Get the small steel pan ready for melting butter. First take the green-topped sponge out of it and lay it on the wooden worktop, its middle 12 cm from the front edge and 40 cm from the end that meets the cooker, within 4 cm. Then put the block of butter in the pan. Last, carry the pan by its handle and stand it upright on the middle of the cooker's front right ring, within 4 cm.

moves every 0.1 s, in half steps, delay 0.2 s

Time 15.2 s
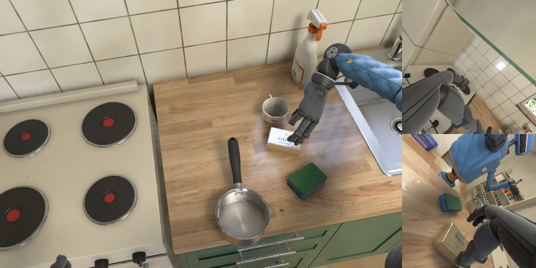C555 R558699394460592500469486406080t516499624i528595625m506595625r487540567e614642353 L450630274554522581584490447096t517513622i529394624m506393625r482393621e446690192

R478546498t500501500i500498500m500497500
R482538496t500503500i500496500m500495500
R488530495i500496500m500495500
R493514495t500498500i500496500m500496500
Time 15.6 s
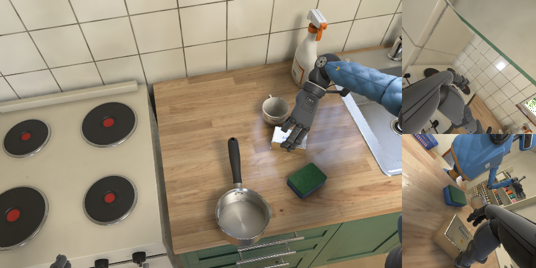C555 R554709395460592499470486406079t516499624i528594625m506594625r487540567e607643356 L450630275554522581584490447096t517513622i529394624m506393625r482393621e446690192

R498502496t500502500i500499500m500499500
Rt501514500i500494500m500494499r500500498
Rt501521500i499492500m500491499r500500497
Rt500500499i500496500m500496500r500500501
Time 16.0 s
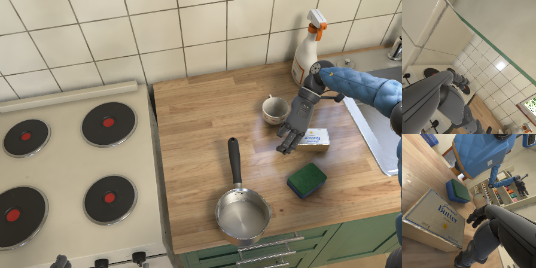C555 R552714395460592499469486406074t516499624i527590625m506589625r487540567e605644357 L450630274554522581584490447096t517513622i529394624m506393625r482393621e446690192

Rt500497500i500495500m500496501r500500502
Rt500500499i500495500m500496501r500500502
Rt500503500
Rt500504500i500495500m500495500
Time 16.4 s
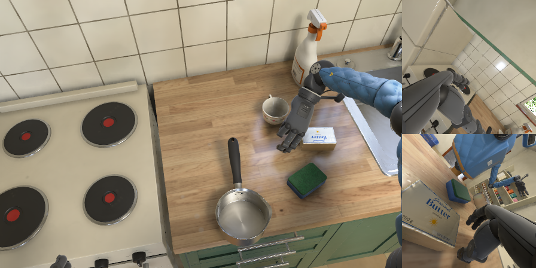C555 R552714395460592500469486406058t517509624i527584625m506583624r487540566e605644357 L450630274554522581584490447096t517513622i529394624m506393625r482393621e446690192

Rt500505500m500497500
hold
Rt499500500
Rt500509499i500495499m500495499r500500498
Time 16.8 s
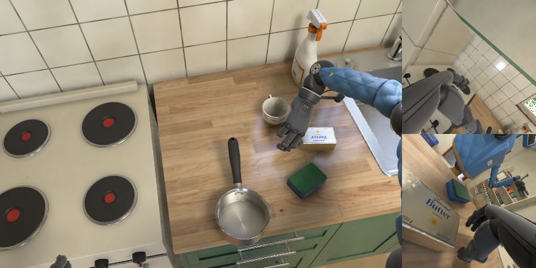C555 R552714395460592500469486406048t517513624i526577625m506577625r487540567e605644357 L450630274554522581584490447096t517513622i529394624m506393625r482393621e446690192

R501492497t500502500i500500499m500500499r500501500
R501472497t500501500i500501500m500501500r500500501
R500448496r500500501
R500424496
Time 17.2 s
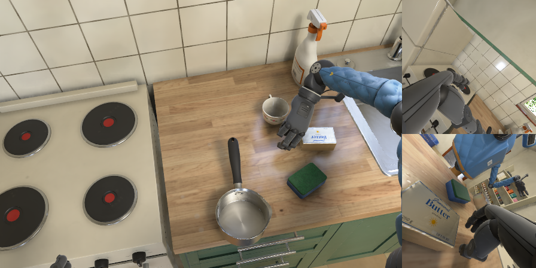C555 R552713395460592499469486406039t517519623i526575624m506574624r487541566e605644357 L450630274554522581584490447096t517513622i529394624m506393625r482393621e446690192

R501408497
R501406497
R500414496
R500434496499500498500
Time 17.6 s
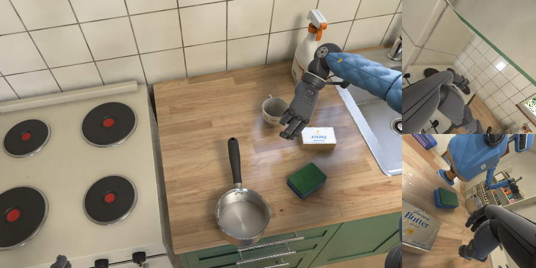C555 R552697395460592500469486406043t517517624i526577625m506576625r487540567e610641355 L450630274554522581584490447096t517513622i529394624m506393625r482393621e446690192

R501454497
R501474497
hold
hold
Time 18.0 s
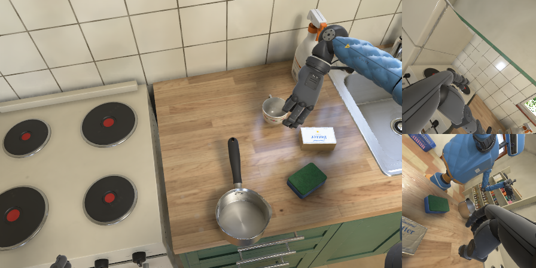C555 R552684395461592499469486406043t517517624i526577625m506576625r487540567e611638354 L450630274554522581584490447096t517513622i529394624m506393625r482393621e446690192

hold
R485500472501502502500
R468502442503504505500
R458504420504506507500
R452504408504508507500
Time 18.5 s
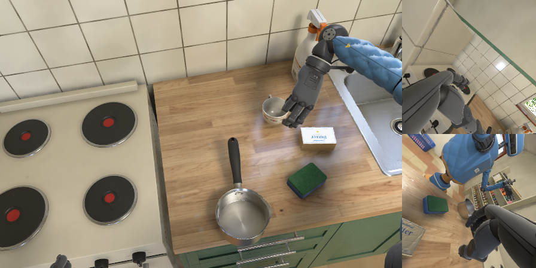C555 R551684393460592500469486406043t517517624i526577625m506576625r487540567e613639354 L450630275554522581584490447096t517513622i529394624m506393625r482393621e446690192

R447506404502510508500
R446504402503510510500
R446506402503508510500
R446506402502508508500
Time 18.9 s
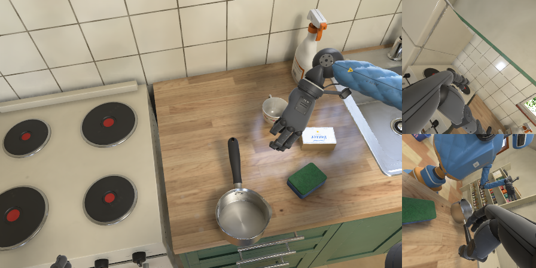C555 R540686375456590505464487408043t517517624i526577625m506576625r487540567e624643348 L450630274554522581584490447096t517513622i529394624m506393625r482393621e446690192

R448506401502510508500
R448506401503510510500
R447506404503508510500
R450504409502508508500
